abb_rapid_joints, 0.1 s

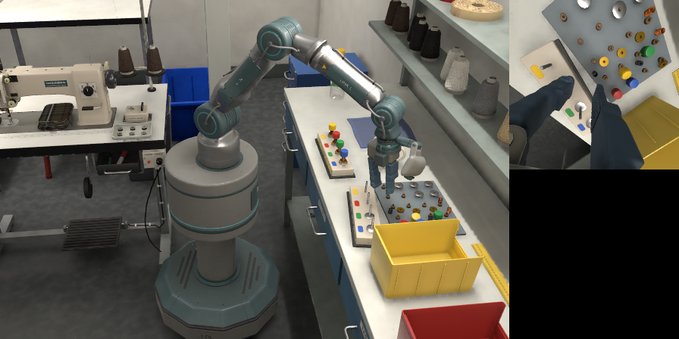R joints 27 31 86 1 55 103, 595 -284 105, 13 -5 -99, 75 -65 13, 34. Torso joints 14. Camera 357 -1580 1025, -10 82 -56, 99 12 0
MoveAbsJ [27.0,30.9,86.2,1.1,54.6,103.0], vmax, fine, tool0;
g_MoveTo 33.8;
Set_torso [14.0];

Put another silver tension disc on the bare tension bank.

MoveAbsJ [22.1,31.2,87.8,3.4,50.8,111.8], vmax, fine, tool0;
